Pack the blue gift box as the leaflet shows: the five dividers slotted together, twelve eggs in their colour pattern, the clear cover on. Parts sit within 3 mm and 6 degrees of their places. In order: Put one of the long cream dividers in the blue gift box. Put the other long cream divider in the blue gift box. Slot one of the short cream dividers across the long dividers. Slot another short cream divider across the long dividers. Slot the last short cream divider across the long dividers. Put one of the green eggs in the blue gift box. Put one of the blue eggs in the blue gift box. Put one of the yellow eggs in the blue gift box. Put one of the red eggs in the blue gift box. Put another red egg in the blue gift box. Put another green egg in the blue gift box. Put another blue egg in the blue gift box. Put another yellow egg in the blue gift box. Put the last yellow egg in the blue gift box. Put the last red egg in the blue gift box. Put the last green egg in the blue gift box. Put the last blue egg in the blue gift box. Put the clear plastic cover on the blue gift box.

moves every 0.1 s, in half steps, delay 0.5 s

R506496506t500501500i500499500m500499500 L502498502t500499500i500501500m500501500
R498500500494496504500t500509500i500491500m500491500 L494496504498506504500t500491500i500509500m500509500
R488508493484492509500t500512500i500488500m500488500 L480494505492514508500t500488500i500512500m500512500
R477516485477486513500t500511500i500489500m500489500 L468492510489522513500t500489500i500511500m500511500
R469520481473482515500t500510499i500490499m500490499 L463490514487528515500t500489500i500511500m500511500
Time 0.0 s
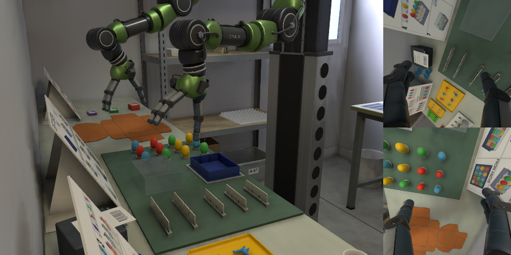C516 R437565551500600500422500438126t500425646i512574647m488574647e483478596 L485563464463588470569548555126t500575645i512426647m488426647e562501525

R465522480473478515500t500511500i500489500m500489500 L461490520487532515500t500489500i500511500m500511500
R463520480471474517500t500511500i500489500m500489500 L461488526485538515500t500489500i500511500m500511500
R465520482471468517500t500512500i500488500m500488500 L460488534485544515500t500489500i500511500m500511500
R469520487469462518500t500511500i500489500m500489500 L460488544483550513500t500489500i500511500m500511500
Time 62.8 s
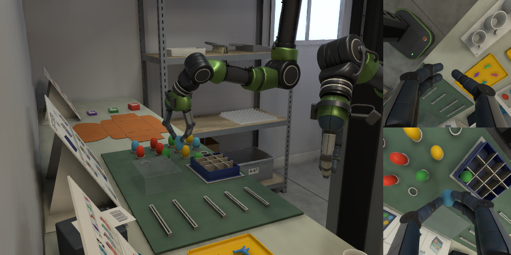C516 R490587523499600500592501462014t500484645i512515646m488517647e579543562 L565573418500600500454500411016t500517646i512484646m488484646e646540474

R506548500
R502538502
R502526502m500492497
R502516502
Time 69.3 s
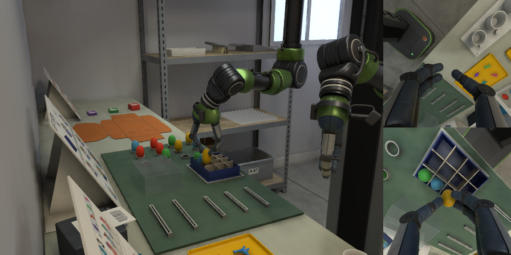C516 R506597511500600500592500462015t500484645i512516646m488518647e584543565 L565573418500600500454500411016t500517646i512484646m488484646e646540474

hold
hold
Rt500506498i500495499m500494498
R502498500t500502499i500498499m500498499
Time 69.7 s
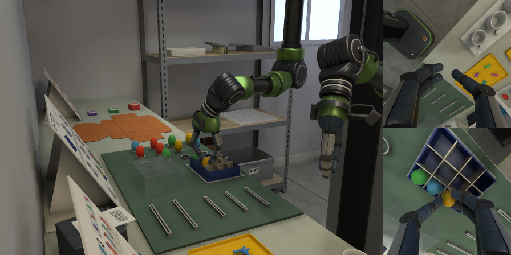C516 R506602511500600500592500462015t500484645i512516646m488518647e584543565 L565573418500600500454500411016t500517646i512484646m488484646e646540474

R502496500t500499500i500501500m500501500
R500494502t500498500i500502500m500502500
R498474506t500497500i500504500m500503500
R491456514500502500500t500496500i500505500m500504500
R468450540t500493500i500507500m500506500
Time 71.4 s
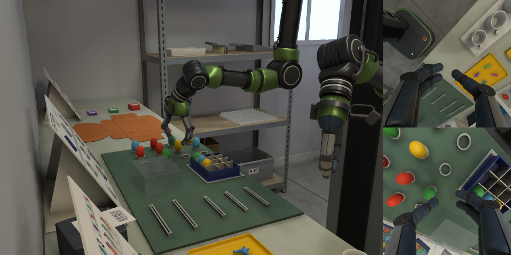C516 R479594542501600500590499455032t500475645i512524647m488524647e576543562 L565573418500600500454500411016t500517646i512484646m488484646e646540474

R487524519
R496516508
hold
hold
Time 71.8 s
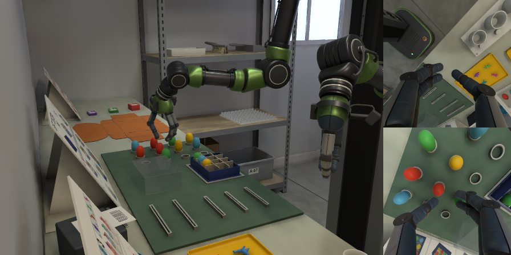C516 R466597556501600499588499452032t500475645i512524647m488524647e567541562 L565573418500600500454500411016t500517646i512484646m488484646e646540474

hold
hold
R502512500t500505500i500495500m500494500
R502522498
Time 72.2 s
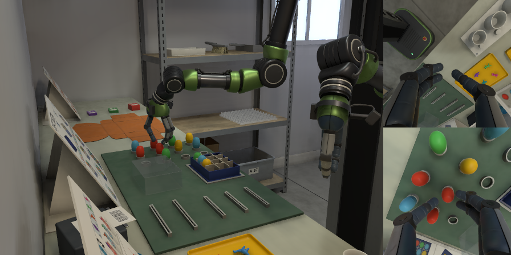C516 R464601559500600500588500452032t500475645i512524647m488524647e565541562 L565573418500600500454500411016t500517646i512484646m488484646e646540474

R500522498t500505500i500495500
R500516500t500505500i500495500m500494500
Rt500505500i500495500m500494500
Rt500505500i500495500m500494500
R502500500t500500499i500498500m500499500
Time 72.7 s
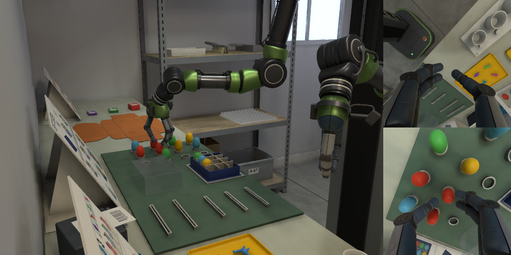C516 R464602558500600500588500452026t500478646i512521647m488521647e565541562 L565573418500600500454500411016t500517646i512484646m488484646e646540474

Rt500503499i500498499m500497499
Rt500507497i500495498m500494497
Rt500510497i500494498m500493497
R502496500i500494498
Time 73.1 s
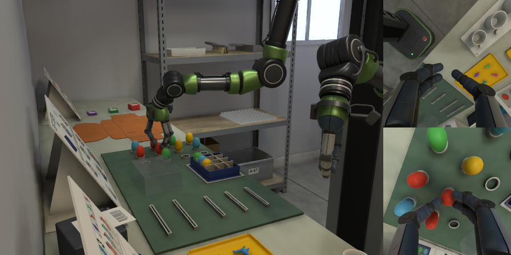C516 R464604558500600500588500452017t500482646i512517647m488516647e565541562 L565573418500600500454500411016t500517646i512484646m488484646e646540474

R502488500m500493498
R502466500t500508497
R504440498
R515416483500498500500
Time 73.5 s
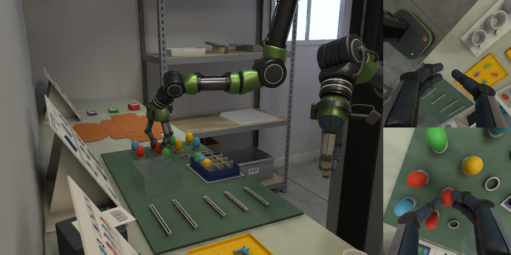C516 R464604558500600500588500452016t500483645i512516647m488516647e565541562 L565573418500600500454500411016t500517646i512484646m488484646e646540474

R532406464500496500500
R557426435
R576454410500494500500
R589480394500494498500
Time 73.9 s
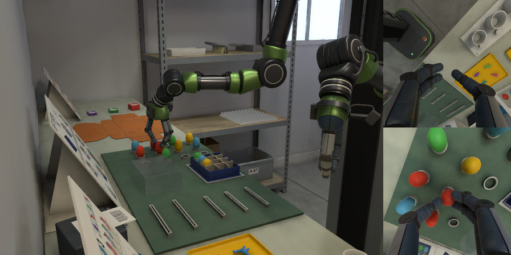C516 R464598558500600500588500452016t500483645i512516647m488516647e565541562 L565573418500600500454500411016t500517646i512484646m488484646e646540474

R595492387500494498500
R597498385500494498500
R597502385498494498500
R597502385498494500500
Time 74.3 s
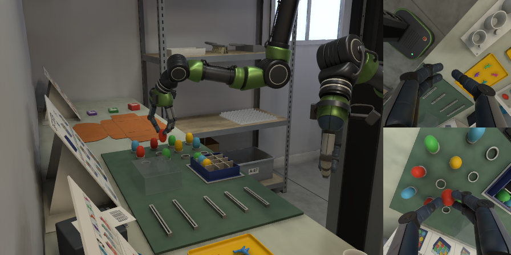C516 R471588550499600500589501454015t500483645i512516647m488516647e571542562 L565573418500600500454500411016t500517646i512484646m488484646e646540474

R597502385
R597502385498494500500
R595508389
R580522406500494498500
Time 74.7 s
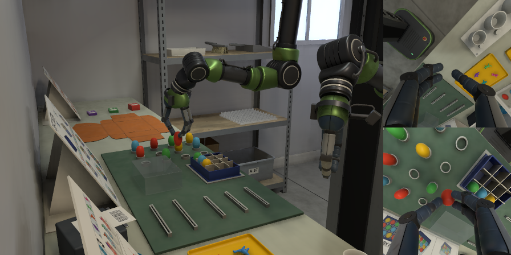C516 R486587531500600501590501457015t500483645i512516647m488516647e579543562 L565573418500600500454500411016t500517646i512484646m488484646e646540474

R563538427
R538550454
R521554477t500506498
R508552494t500505499i500495499m500494498
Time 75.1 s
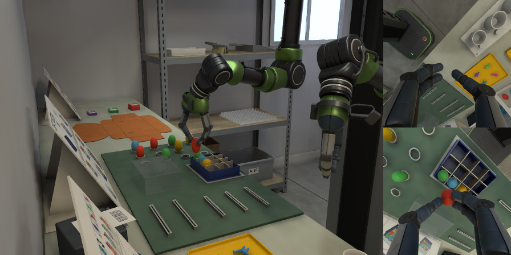C516 R503588511499600500592501460015t500483645i512516647m488516647e582543563 L565573418500600500454500411016t500517646i512484646m488484646e646540474

R504546500
R502536502
R502528502i500496498
hold
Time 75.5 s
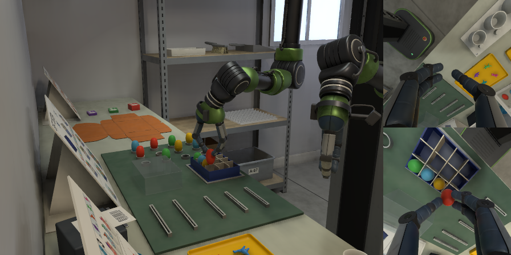C516 R509595503500600501592501461016t500483645i512516647m488516647e581543562 L565573418500600500454500411016t500517646i512484646m488484646e646540474

hold
hold
hold
hold
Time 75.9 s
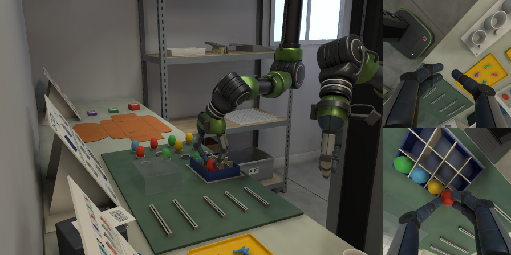C516 R509601503500600501592500461016t500483646i512516647m488516647e582543562 L565573418500600500454500411016t500517646i512484646m488484646e646540474

hold
Rt500505498m500495498
R502498500t500502499i500498499m500498499
Rt500499500i500501500m500501500
R500492502t500498500i500502500m500502500
R496474506t500497500i500503500m500503500
R487454513t500496500i500504500m500504500
R458450534t500494500i500506500m500507500
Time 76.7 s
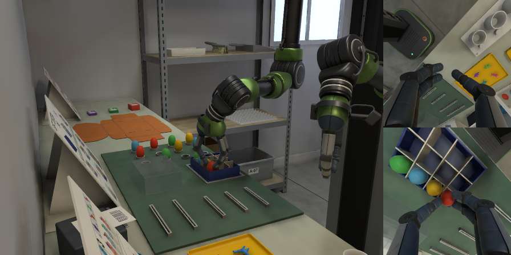C516 R509602503500600500592500461016t500483645i512516646m488516647e582543562 L565573418500600500454500411016t500517646i512484646m488484646e646540474

R427460560500502500500
R400476579500504500500
R386488590i500502500
R380494594500504500500
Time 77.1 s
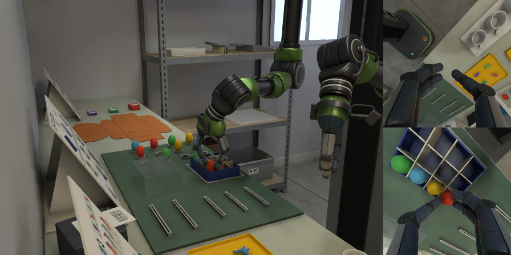C516 R509599504500600500592500461022t500479646i512519646m488519647e582543562 L565573418500600500454500411016t500517646i512484646m488484646e646540474

R381498598500504502500
R381498598
R381500598500504502500
R379498598
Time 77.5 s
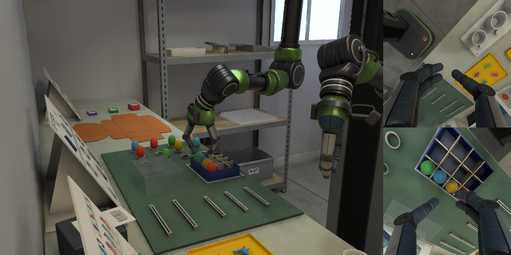C516 R497594512501600500592499460032t500475646i512524646m488524647e578543560 L565573418500600500454500411016t500517646i512484646m488484646e646540474

R379500596500504502500
R382502594
R390508589502504502500
R411518572
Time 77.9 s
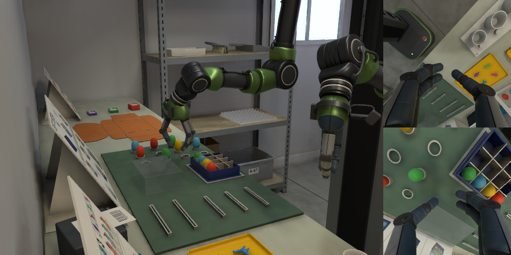C516 R478594527501600500591499459033t500475646i512524646m488525647e569542558 L565573418500600500454500411016t500517646i512484646m488484646e646540474

R435528553
R462530532
R481526517
hold
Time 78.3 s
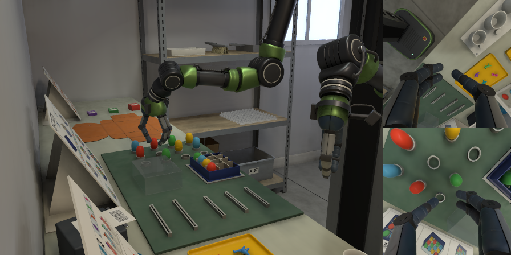C516 R458595542501600499590499457033t500475646i512525646m488525647e555538558 L565573418500600500454500411016t500517646i512484646m488484646e646540474

hold
hold
R502500500
hold
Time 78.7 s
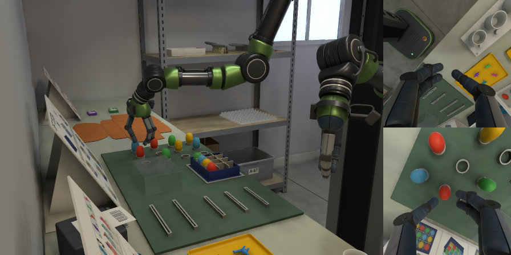C516 R448599551501600500590499456033t500475646i512525646m488525647e548535558 L565573418500600500454500411016t500517646i512484646m488484646e646540474

hold
R502512498t500504500i500496500m500495500
R502522498t500505500i500495500m500494500
R502522498t500505500
R502514498t500505500i500495500m500494500
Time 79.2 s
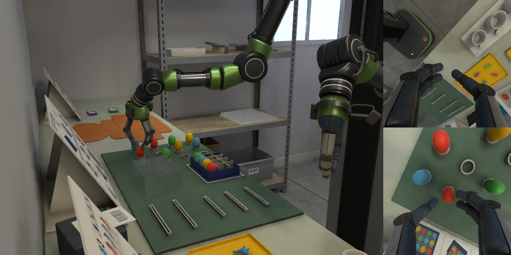C516 R447601551500600500590500456033t500475646i512525646m488525647e547535558 L565573418500600500454500411016t500517646i512484646m488484646e646540474

R502506500t500505500i500495500m500494500
Rt500505500i500495500m500494500
Rt500501500i500495500m500499499
Rt500502499i500499500m500497499
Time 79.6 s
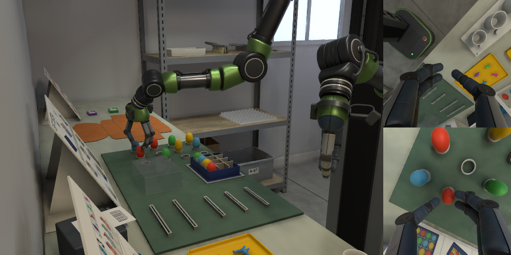C516 R447603551500600500590500456024t500479646i512521646m488520647e547535558 L565573418500600500454500411016t500517646i512484646m488484646e646540474

Rt500505498i500497499m500495498
Rt500509497i500496498m500493498
R502496500t500507497m500494498
R502488500
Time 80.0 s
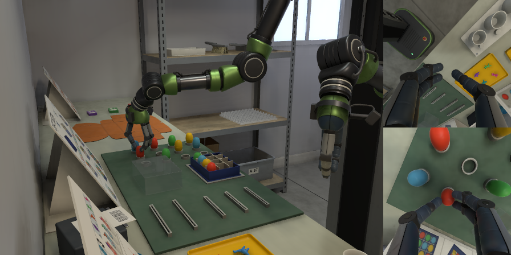C516 R447604551500600500590500456017t500482646i512517647m488516647e547535558 L565573418500600500454500411016t500517646i512484646m488484646e646540474

R502464500t500506498
R506438498
R528414491
R557406481500498500500
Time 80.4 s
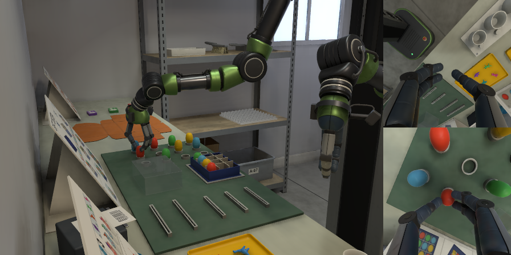C516 R447604551500600500590500456016t500483645i512516647m488516647e547535558 L565573418500600500454500411016t500517646i512484646m488484646e646540474

R593426469500496500500t500507498i500495498m500493498
R624456460t500508498i500494498
R642482455500496498500t500509497m500492497
R650494453500496498500
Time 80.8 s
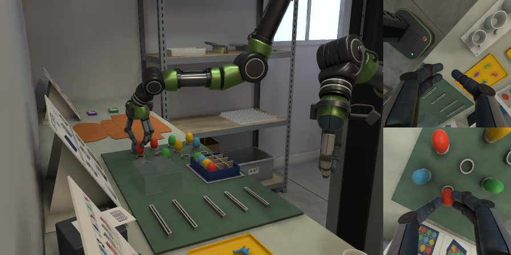C516 R449594550500600500590500456016t500483645i512516646m488516647e549536558 L565573418500600500454500411016t500517646i512484646m488484646e646540474

R652500453500496498500t500508497
R654502450498496500500
R654504450498496500500
R650508453500496498500
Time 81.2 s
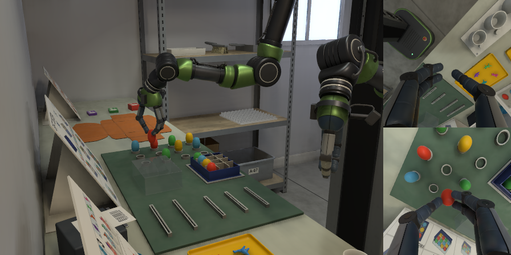C516 R465587545499600500591501458016t500483645i512516646m488516647e564541559 L565573418500600500454500411016t500517646i512484646m488484646e646540474

R626522462500496498500
R599538469
R561550481
R534556490
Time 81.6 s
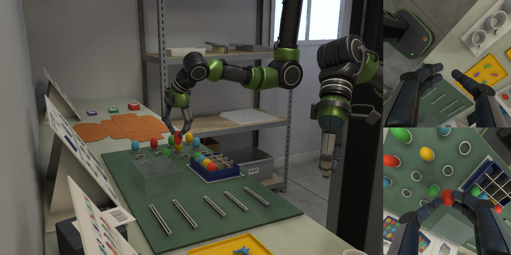C516 R489587537499600500592501460015t500483645i512516646m488516647e583543565 L565573418500600500454500411016t500517646i512484646m488484646e646540474

R514554497
R506548500
R502538500
R502526502
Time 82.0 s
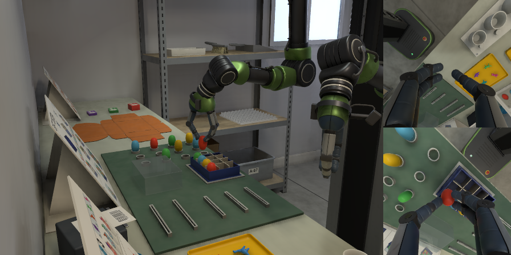C516 R506592531500600500592501461015t500483645i512516646m488516647e594542572 L565573418500600500454500411016t500517646i512484646m488484646e646540474

R502516502
hold
hold
hold
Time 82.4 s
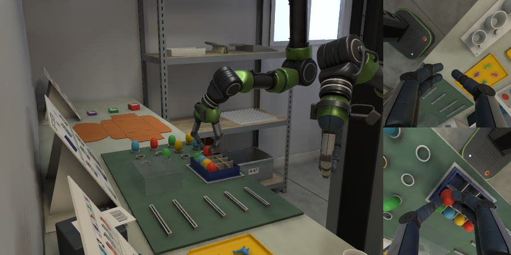C516 R508601531500600500592500461015t500483645i512516646m488516647e595542572 L565573418500600500454500411016t500517646i512484646m488484646e646540474

hold
R502498500t500506498i500495498m500494498
Rt500502499i500498499m500498499
R500496500t500499500i500501500m500501500
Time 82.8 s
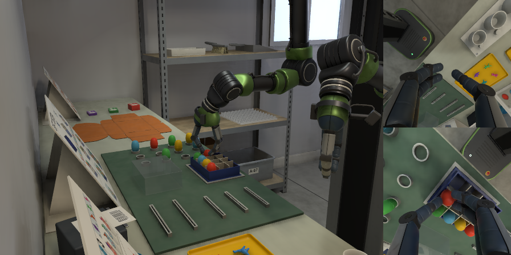C516 R508602531500600500592500461015t500483645i512516646m488516647e595542572 L565573418500600500454500411016t500517646i512484646m488484646e646540474

R500494502t500498500i500502500m500502500
R496476502t500497500i500504500m500503500
R486456507t500496500i500505500m500504500
R455450514t500494500i500506500m500507500
R419458526
R388474535
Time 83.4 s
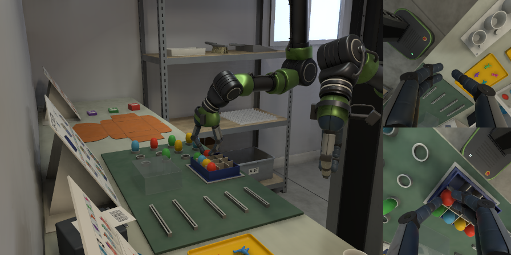C516 R508602531500600500592500461018t500482645i512517646m488517647e595542572 L565573418500600500454500411016t500517646i512484646m488484646e646540474

R372488540
R370500542t500499500
R376508540
R399520533
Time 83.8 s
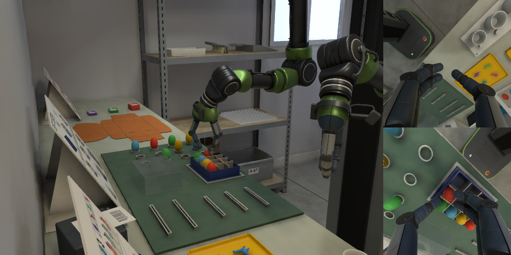C516 R502596533500600500592500461030t500476645i512523646m488523647e592542570 L565573418500600500454500411016t500517646i512484646m488484646e646540474

R427526526
R459528516
R480524509
R492516502
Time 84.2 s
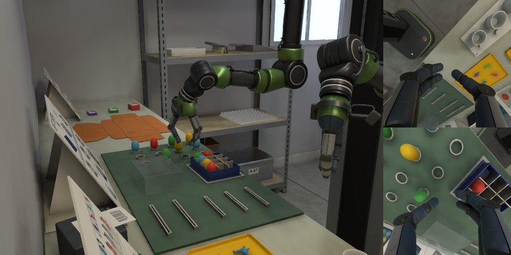C516 R484595538501600500592499461032t500475645i512524646m488525647e578543562 L565573418500600500454500411016t500517646i512484646m488484646e646540474

hold
hold
hold
hold
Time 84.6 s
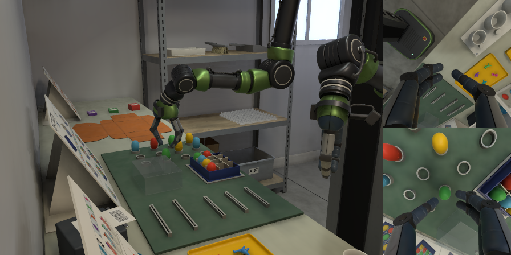C516 R472599542501600500592499461033t500474645i512524646m488525647e570542561 L565573418500600500454500411016t500517646i512484646m488484646e646540474

R502512502t500505500i500495500m500494500
R502522502
R502524502t500505500
R502516502t500505500i500495500m500494500
